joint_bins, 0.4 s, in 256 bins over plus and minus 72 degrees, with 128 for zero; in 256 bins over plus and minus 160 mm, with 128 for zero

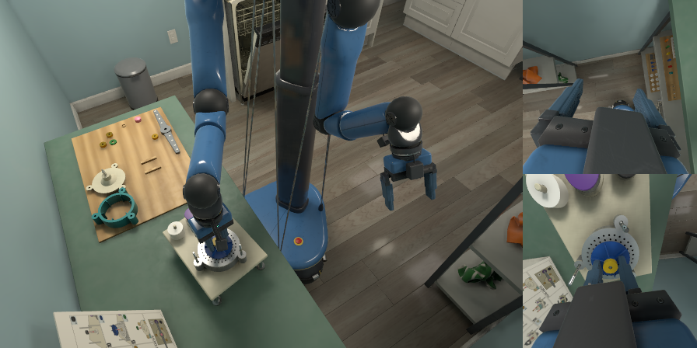R joints -34 40 63 0 -102 148, 560 107 146, 0 0 -100, -91 40 0, 32. L joints 58 -9 145 0 -109 -18, 254 497 237, 24 40 -88, 66 -73 -15, 94. Torso joints 809. Base. Camera 838 447 930, -52 -35 -78, -52 86 -4

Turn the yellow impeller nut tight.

128 128 128 128 128 44 86 128 128 128 128 128 128 255 128 128 128 128
